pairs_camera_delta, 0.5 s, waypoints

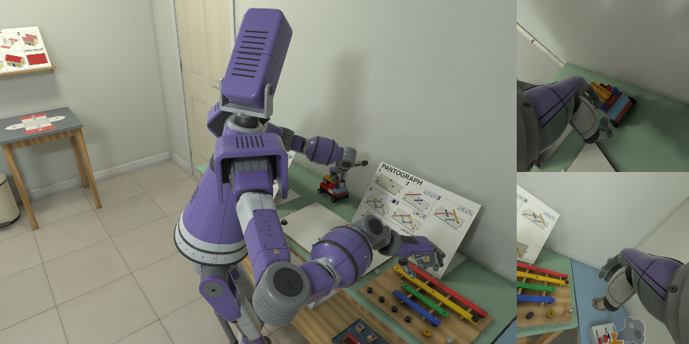R 428 253 957, 42 82 40, 90 -42 -8, 42, tips 15 18 124, 24 75 125, 6 76 125, -10 40 66. L 374 63 1718, 2 89 46, 16 46 -88, 14, tips 18 -28 106, 16 -71 112, 7 -43 74, -10 -40 66. Base. Camera 981, -1 -87 -48

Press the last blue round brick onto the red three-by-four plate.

R: position x=+0 y=+0 z=+0 grip=-1 thumb thumb_x=+0 thumb_y=+0 thumb_z=+0 index index_x=+0 index_y=+0 index_z=+0 ring ring_x=+0 ring_y=+0 ring_z=+0 | L: position x=+0 y=-13 z=-6 rotation rx=+0.1 ry=-0.1 rz=-0.8 grip=+16 thumb thumb_x=-2 thumb_y=+14 thumb_z=+2 index index_x=-1 index_y=-10 index_z=-2 middle middle_x=+0 middle_y=+0 middle_z=+0 ring ring_x=+0 ring_y=+0 ring_z=+0 | base forward=+0 left=+0 turn_left=+0.0
